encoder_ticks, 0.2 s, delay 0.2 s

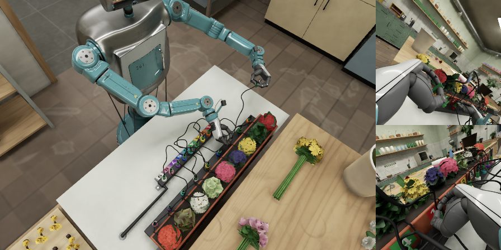R joints 62 -10 -84 51 -12 -75 167, 652 51 921, 79 37 -50, 43 -90 0, 0, tips 18 39 105, 19 52 108, 7 45 63. L joints 34 49 -23 65 142 -53 -7, 571 323 1024, 8 -99 -10, -100 -8 -1, 1, tips 17 -35 107, 19 -57 109, 6 -45 63. Torso joints 336. Base. Camera 790 -507 1945, -30 40 -87, 74 67 5
2757,1930,1094,2624,1910,1197,3952,0,18,39,105,19,52,108,7,45,63,2434,2609,1791,2792,3660,1445,1973,1,17,-35,107,19,-57,109,6,-45,63,336,0,0,2048

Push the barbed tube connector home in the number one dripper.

2760,1940,1100,2649,1913,1181,3941,11,17,27,108,17,66,108,6,45,71,2434,2609,1791,2792,3660,1445,1973,0,19,-52,96,22,-40,97,6,-45,63,337,0,0,2048
